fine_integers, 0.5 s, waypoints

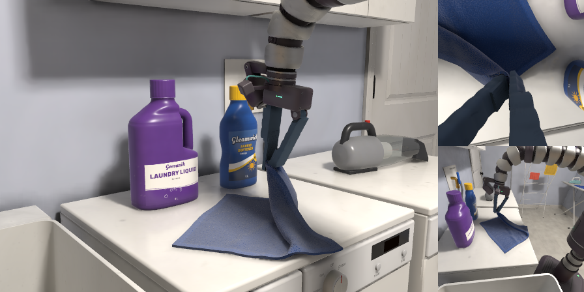R 661 398 947, 9 9 -99, 66 74 13, 4. Camera -272 417 1156, 98 10 -18, 10 -99 -1
66126,39804,94713,11035,28816,1844,362

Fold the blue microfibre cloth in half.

66628,40925,94399,10794,28612,2350,18
